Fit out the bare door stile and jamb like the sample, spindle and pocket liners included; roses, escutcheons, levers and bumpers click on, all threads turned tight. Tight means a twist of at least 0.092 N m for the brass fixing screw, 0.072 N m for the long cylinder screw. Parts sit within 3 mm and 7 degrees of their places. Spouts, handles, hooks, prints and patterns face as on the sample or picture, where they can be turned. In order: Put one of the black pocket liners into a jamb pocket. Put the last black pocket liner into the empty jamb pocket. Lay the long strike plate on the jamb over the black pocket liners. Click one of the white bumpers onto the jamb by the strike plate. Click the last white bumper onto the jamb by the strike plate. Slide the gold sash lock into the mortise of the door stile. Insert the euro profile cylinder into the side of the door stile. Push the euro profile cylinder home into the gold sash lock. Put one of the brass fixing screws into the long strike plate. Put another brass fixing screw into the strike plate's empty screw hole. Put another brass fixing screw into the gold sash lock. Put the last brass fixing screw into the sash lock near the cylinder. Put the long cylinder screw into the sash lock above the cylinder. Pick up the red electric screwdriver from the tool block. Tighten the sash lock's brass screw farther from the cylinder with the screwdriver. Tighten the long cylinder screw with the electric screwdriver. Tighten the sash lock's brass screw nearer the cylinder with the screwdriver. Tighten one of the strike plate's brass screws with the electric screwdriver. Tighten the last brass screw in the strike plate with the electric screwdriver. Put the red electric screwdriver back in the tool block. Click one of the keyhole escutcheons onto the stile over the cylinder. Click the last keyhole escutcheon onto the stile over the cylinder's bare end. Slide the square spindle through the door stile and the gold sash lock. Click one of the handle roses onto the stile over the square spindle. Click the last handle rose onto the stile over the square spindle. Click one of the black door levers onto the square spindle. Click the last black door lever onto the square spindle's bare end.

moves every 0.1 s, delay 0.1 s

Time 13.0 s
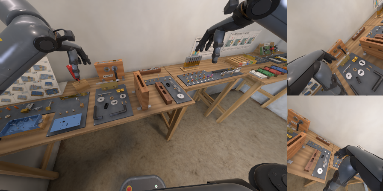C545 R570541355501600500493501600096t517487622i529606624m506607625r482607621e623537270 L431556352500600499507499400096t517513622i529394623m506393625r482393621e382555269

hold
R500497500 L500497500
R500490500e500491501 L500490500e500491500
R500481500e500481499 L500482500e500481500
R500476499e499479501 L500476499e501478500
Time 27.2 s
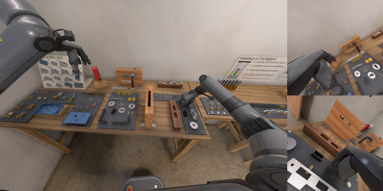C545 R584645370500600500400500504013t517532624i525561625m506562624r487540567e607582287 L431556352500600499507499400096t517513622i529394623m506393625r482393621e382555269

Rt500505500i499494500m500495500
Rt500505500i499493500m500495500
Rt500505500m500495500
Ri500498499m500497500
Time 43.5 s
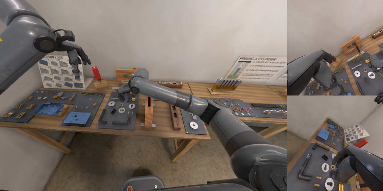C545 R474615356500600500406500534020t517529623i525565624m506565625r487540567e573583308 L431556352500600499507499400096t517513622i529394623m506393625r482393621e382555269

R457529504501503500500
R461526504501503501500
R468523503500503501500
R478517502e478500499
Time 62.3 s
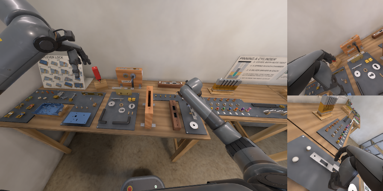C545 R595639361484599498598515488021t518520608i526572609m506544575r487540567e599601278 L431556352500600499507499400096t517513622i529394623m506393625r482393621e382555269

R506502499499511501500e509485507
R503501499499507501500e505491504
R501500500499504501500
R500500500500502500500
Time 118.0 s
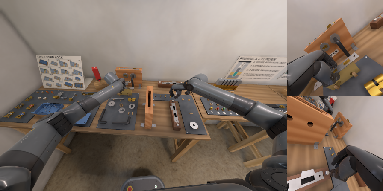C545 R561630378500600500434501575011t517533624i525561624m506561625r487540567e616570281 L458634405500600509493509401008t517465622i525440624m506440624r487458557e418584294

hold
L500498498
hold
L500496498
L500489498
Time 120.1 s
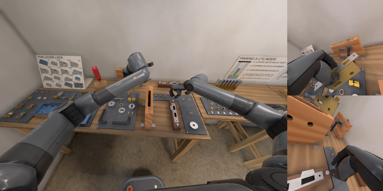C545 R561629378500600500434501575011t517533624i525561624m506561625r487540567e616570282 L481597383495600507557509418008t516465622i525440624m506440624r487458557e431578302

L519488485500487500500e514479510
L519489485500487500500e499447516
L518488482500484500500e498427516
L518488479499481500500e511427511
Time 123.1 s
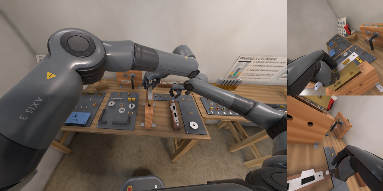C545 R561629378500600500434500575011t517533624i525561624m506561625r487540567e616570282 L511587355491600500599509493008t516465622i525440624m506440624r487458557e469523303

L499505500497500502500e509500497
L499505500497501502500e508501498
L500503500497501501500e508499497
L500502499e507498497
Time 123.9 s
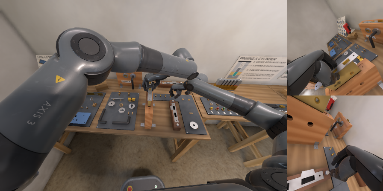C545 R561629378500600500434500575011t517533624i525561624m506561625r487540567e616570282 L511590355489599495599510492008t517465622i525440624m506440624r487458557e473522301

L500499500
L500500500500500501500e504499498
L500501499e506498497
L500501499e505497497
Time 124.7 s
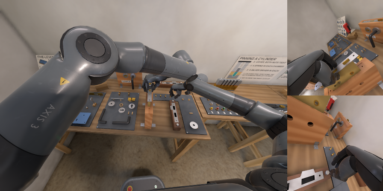C545 R561629378500600500434500575011t517533624i525561624m506561625r487540567e616570282 L511592355488599495599511492008t516465622i525440624m506440624r487458557e476521300

L500503499
L500502499
L500502500
hold
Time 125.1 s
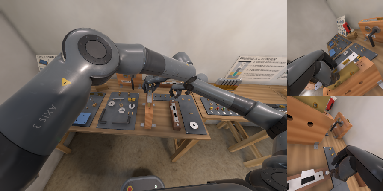C545 R561629378500600500434500575011t517533624i525561624m506561625r487540567e616570282 L511594355488599495599511492008t517465622i525440624m506440624r487458557e476522300

hold
hold
L500504499
L500509499
L499514499
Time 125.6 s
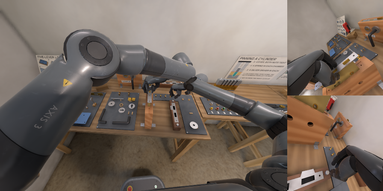C545 R561629378500600500434500575011t517533624i525561624m506561625r487540567e616570282 L511595355488599495599511492008t516465622i525440624m506440624r487458557e476523300

L499514500
L500513499
L500510499
L500505499
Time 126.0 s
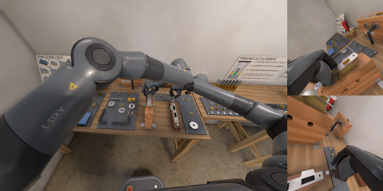C545 R561629378500600500434500575011t517533624i525561624m506561625r487540567e616570282 L511602355488599495599511492008t516465622i525440624m506440624r487458557e476526301

Lt508461478i498525488r500499499
hold
hold
L499499500
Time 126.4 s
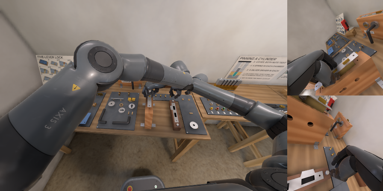C545 R561629378500600500434500575011t517533624i525561624m506561625r487540567e616570282 L511604355488599495599511492008t517465622i525440624m506441624r486457556e477528301

L499501500
L499503500
L500503499
L500503499
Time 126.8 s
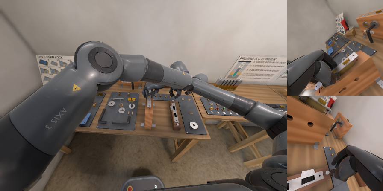C545 R561629378500600500434500575011t517533624i525561624m506561625r487540567e616570282 L511605355488599495599511492008t517465622i525440624m506441624r486457556e477528301

L500504499
L500498500
hold
hold
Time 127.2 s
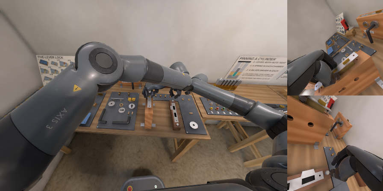C545 R561629378500600500434500575011t517533624i525561624m506561625r487540567e616570282 L511605356489599495599511492008t517465622i525440624m506441624r486457556e476528302

hold
hold
hold
L499500499t504471487i499518493m500516492
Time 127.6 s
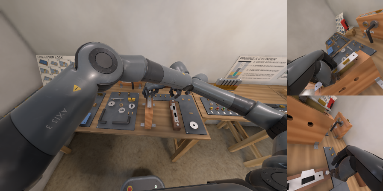C545 R561629378500600500434500575011t517533624i525561624m506561625r487540567e616570282 L511605355488599495599511492008t517465622i525440624m506441624r486457556e477528301

Lt501491497i500505498m500505498
Lt500501500i500499500m500499500
Lt500501500i500499500m500499500
Lt500502500i500499500m500499500
L500500500500500500500t500502500i500499500m500499499
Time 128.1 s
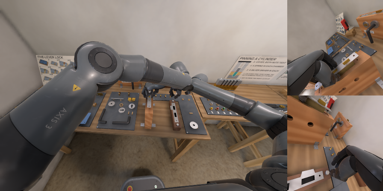C545 R561629378500600500434500575011t517533624i525561624m506561625r487540567e616570282 L511605355488599495599511492013t517467622i525437625m506438625r486457556e476528302

Lt500507500i501494499m500494499r500501502
Lt500513501i501489500m500489499r500501505
Lt500514501i501488499m500489499r500500506
Lt500512501i501494500m500494500r500501505
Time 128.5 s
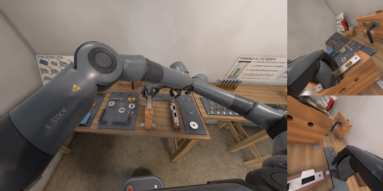C545 R561629378500600500434500575011t517533624i525561624m506561625r487540567e616570282 L511604356489599496599511492028t517474623i526429624m506430624r487458559e476528302

L500500499t500504501i500500501m500499501r500501505
L500494499t500499501i500503501m500502501r500501504
L500488500t500496500r500501503
L500482500r500501502
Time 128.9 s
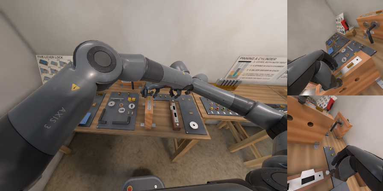C545 R561629378500600500434500575011t517533624i525561624m506561625r487540567e616570282 L511603355488599495599511492037t517481624i526427625m506427625r487459565e476528301

L500480500
L500483500
L499489500
L500494500
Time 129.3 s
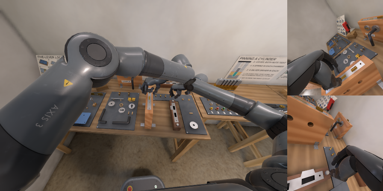C545 R561629378500600500434500575011t517533624i525561624m506561625r487540567e616570282 L511596355489599495599511492034t517479623i526428625m506428625r487460566e475524301

L500497500
hold
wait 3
Lt500504501i501494501m500505497
Lt499515502i501483502m500517486
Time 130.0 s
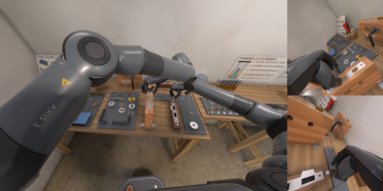C545 R561629378500600500434500575011t517533624i525561624m506561625r487540567e616570282 L511595355488599495599511492034t517479623i526428625m506428625r487460566e475523301

Lt500526500i503473500m500527466
Lt500529498i503474498m500521462
Lt501521497i502483497m500511467
Lm500502485
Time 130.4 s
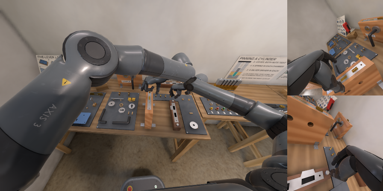C545 R561629378500600500434500575011t517533624i525561624m506561625r487540567e616570282 L511595355488599495599511492051t517497625i528407626m506451601r487460566e475523301

Lt500504499m500502493
Lm500500496
Lt500498501i500503501
L497500502501503499500t500492501i499508501
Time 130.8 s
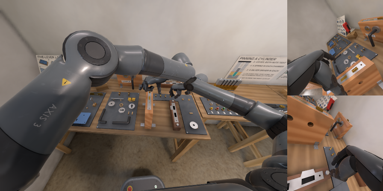C545 R561629378500600500434500575011t517533624i525561624m506561625r487540567e616570282 L511595355488599495599511492070t517513622i529395624m506457577r487460566e475523301

L494501505501506497500t500489502i499512501
L489502508502509496500t500489501i499510500
L485503510502513495500t499488500i499507498e477483501
L483504512503516494500t499489500i499507499
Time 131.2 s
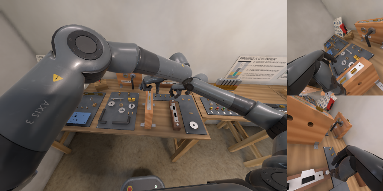C545 R561629378500600500434500575011t517533624i525561624m506561625r487540567e616570282 L509595358492600498598508484054t517503624i528408626m506456575r487460566e470521301

L482504513503517494500t500489500i499511500
L482504514503517494500t500488500i499513500
L482504514503517493500t501494500i500506500m500500499
L481505514503517493500t501477496i498521496m500500497r500499498
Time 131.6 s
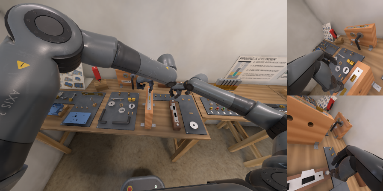C545 R561629378500600500434500575011t517533624i525561624m506561625r487540567e616570282 L502597363500600503592501461035t517489624i527419625m506456575r487460566e458514302

L481506514504517493500t500501500i500502500m500501500r500499500
L481510514504517494500t500501500m500500501r500500501
L482514514503517494500
L482519515503517493500e470506499
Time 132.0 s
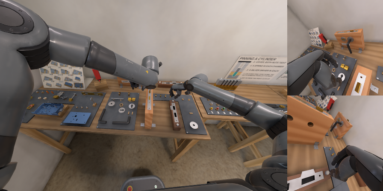C545 R561629378500600500434500575011t517533624i525561624m506561625r487540567e616570282 L494600370512599507579495439023t517481623i526427625m506457574r487459566e443512301

L482524515504517493500e471509499
L481529515504517493500e472516501
L481532515503517493500e472522502
L481534515503518493500e473525502
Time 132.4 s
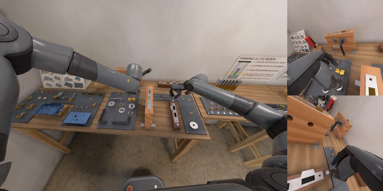C545 R561629378500600500434500575011t517533624i525561624m506561625r487540567e616570282 L487610376523597507560492420027t517484623i526424625m506456575r487460567e430516301

L482534516504518493500e475529502
L482535516504517493500e476532501
L481534515504516493500e479535501
L483531514503515494500
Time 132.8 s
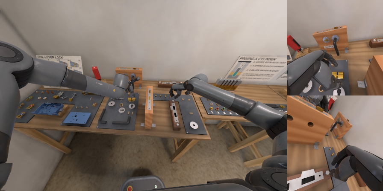C545 R561629378500600500434500575011t517533624i525561624m506561625r487540567e616570282 L480625382534594504536491407027t517484623i526424625m506456575r487460567e420528302

L485526512503513495500
L490518509503509496500
L494511506502505497500
L497505504
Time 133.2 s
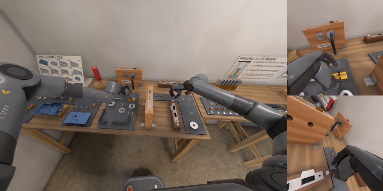C545 R561629378500600500434500575011t517533624i525561624m506561625r487540567e616570282 L474636387541591500517493402027t517484623i526424625m506456575r487460567e414540302

L499502502500501499500
hold
hold
hold
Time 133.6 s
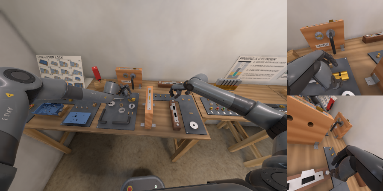C545 R561629378500600500434500575011t517533624i525561624m506561625r487540567e616570282 L473637388542591500514493401027t517484623i526424625m506456575r487460567e414543302

L499500500
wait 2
L500501500
L501506500
L502513500
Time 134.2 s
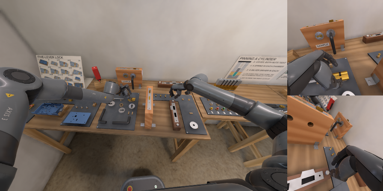C545 R561629378500600500434500575011t517533624i525561624m506561625r487540567e616570282 L473638388542591500515493401027t517484623i526424625m506456575r487460567e413543302

L503519500
L503522501501500500500
L502518501
L501512500
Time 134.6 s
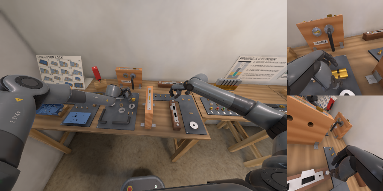C545 R561629378500600500434500575011t517533624i525561624m506561625r487540567e616570282 L474645388542591500515493401027t517484623i526424625m506456575r487460567e414550302

L502506500
L501503500
hold
hold
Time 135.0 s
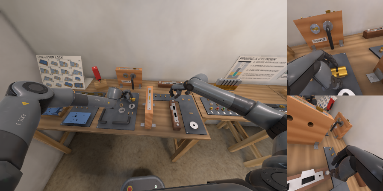C545 R561629378500600500434500575011t517533624i525561624m506561625r487540567e616570282 L474649388542591501515494401027t517484623i526424625m506456575r487460567e414554302

Lt500497500i500503500
Lt500495500i500505500
hold
Lt500496500i500505500
Lt500496500i500505500
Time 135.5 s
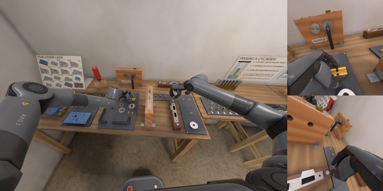C545 R561629378500600500434500575011t517533624i525561624m506561625r487540567e616570282 L474649388542591501515494401021t517480623i526428625m506456575r487460567e414554302

Li500505500
Lt500496500i500505500
Lt500496500i500499500
Lt500495499i500506498m500500499r500500499
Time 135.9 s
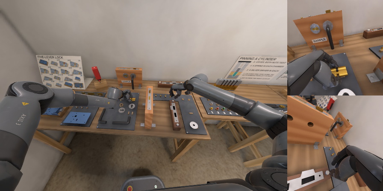C545 R561629378500600500434500575011t517533624i525561624m506561625r487540567e616570282 L474649388542591501515494401016t517477624i525433625m506456575r487460567e414554302

Lt501489497i499512496m500500497r500500497
Lt501485496i498518494
Lt502485496m500500497r500500497
Lt503485496m500500497r500500497
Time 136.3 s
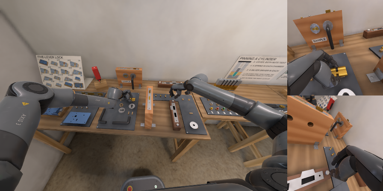C545 R561629378500600500434500575011t517533624i525561624m506561625r487540567e616570282 L474649388542591501515494401013t516474623i525434624m506456572r487460564e414554302

Lm500500497r500500497
Lm500500497r500500497
Lm500500497r500500497
hold
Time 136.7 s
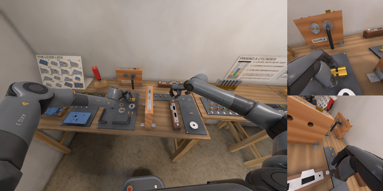C545 R561629378500600500434500575011t517533624i525561624m506561625r487540567e616570282 L474649388542591501515494401012t516474623i525434624m506456569r487460561e414554302

L500495499m500500497r500499497
L500488499
L501479497m500500497
Re500500500 L502471493m500499498r500499499e497471498
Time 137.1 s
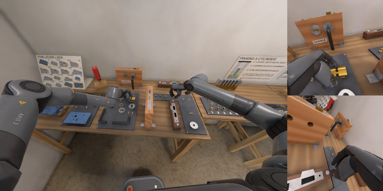C545 R561629378500600500434500575011t517533624i525561624m506561625r487540567e616570282 L474647388542591501515494401012t516474623i525434624m506456566r487459558e414553302

L505470481
L511473465
L515478454
L516479452e481484485
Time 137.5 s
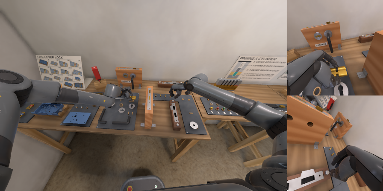C545 R561629378500600500434500575011t517533624i525561624m506561625r487540567e616570282 L478634377542591501515494401013t516474623i525434624m506455564r487458557e409542299

L515480451e485484486
L516480451e487486487
L518482456e493488491
L520485463e498491496
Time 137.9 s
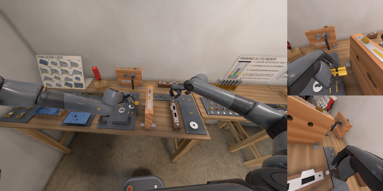C545 R561629378500600500434500575011t517533624i525561624m506561625r487540567e616570282 L485626357542591501515494401013t516474623i525434624m506455564r487458557e401536293

L520491474e504495502
L517495487
L512498496
L506499500t505485496r500499499
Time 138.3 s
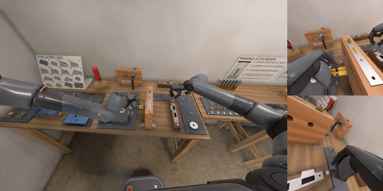C545 R561629378500600500434500575011t517533624i525561624m506561625r487540567e616570282 L492622348542591501515494401013t516474623i525434624m506455564r487458557e402534293

L502500500
L501500499
hold
L500499500
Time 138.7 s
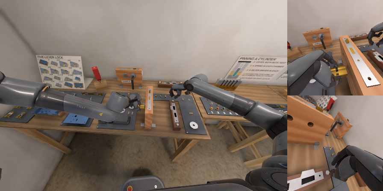C545 R561629378500600500434500575011t517533624i525561624m506561625r487540567e616570282 L494622348542591500515494401013t517474623i525434624m506455564r486457556e403534294

hold
L500499500
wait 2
L501499499502500500500
L502498499504500501500
L502498499504501501500
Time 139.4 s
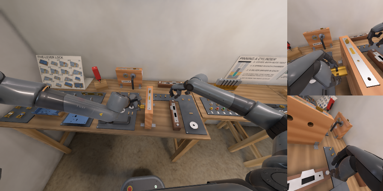C545 R561629378500600500434500575011t517533624i525561624m506561625r487540567e616570282 L494622348542591501515495401013t517474623i525434624m506455564r486457556e403534294

L502498499503501501500
L501499499502500501500
hold
hold
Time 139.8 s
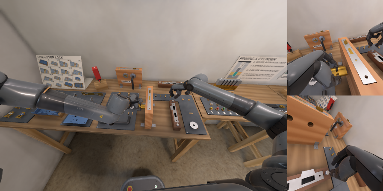C545 R561629378500600500434500575011t517533624i525561624m506561625r487540567e616570282 L494622348541591505514499401013t517474623i525434624m506455564r486457556e404535294

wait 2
L501499500501500500500
L502500500
L502501500
L502500500t502485496
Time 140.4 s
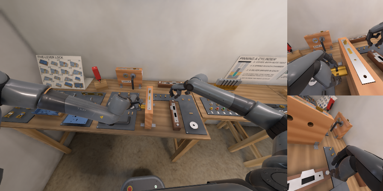C545 R561629378500600500434500575011t517533624i525561624m506561625r487540567e616570282 L495622348540591506514500401013t517474623i525434624m506455564r486457556e404536295

L502500500
hold
L501500500
L502499500
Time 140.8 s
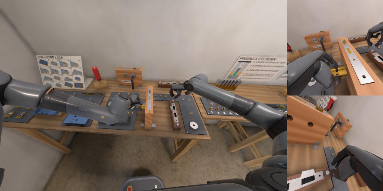C545 R561629378500600500434500575011t517533624i525561624m506561625r487540567e616570282 L495623348540591506514501401013t516474623i525434624m506455564r486457556e404536295

L503499499
L505498499
L507498499
L500499499
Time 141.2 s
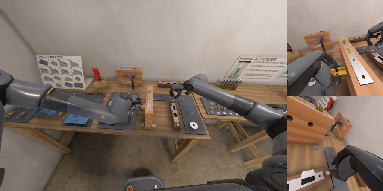C545 R561629378500600500434501575011t517533624i525561624m506561625r487540567e616570282 L496623348540591506515500401013t515474623i525434624m506455564r486457556e405536295

L499498499t506485497
hold
hold
hold
